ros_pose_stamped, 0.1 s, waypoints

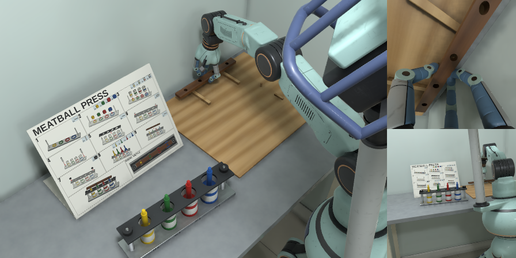R 645 -325 44, 19 -4 -98, 96 -21 20, 15, tips 0 -36 146, 5 2 147, -5 2 147. Base. Camera -61 787 1128, 39 -57 -73, -83 -56 0
pose: {position: {x: 0.6449, y: -0.3250, z: 0.0443}, orientation: {x: 0.774, y: 0.625, z: 0.062, w: 0.076}}
gripper: {position: 0.0152}
thumb: {thumb_x: 0.0000, thumb_y: -0.0363, thumb_z: 0.1461}
index: {index_x: 0.0052, index_y: 0.0019, index_z: 0.1466}
middle: {middle_x: -0.0046, middle_y: 0.0019, middle_z: 0.1468}
base: {forward: 0.0000, left: 0.0000, turn_left: 0.000}

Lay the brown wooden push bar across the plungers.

pose: {position: {x: 0.6330, y: -0.3116, z: 0.0665}, orientation: {x: 0.773, y: 0.627, z: 0.065, w: 0.075}}
gripper: {position: 0.0311}
thumb: {thumb_x: 0.0000, thumb_y: -0.0117, thumb_z: 0.1368}
index: {index_x: -0.0254, index_y: -0.0141, index_z: 0.1208}
middle: {middle_x: 0.0262, middle_y: -0.0151, middle_z: 0.1199}
base: {forward: -0.0002, left: -0.0002, turn_left: 0.000}
